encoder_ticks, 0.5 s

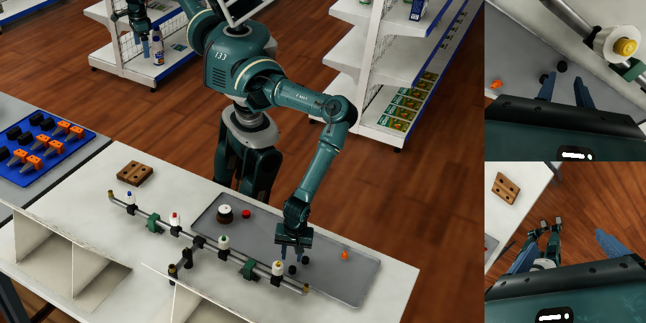R joints -11 113 37 128 -57 94 -131, 300 -296 1226, 0 0 -100, 0 -100 0, 110. L joints 59 114 -105 95 -78 46 -152, 144 633 916, 0 0 -100, 81 -58 0, 36. Torso joints 501. Base. Camera 721 1441 2127, -34 -68 -65, -90 44 1
1918,3333,2470,3504,1397,3120,556,110,2718,3346,855,3127,1165,2575,321,36,501,0,0,2048

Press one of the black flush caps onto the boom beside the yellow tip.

1918,3333,2470,3503,1397,3121,556,110,2739,3309,787,3089,1171,2530,350,36,501,0,0,2048
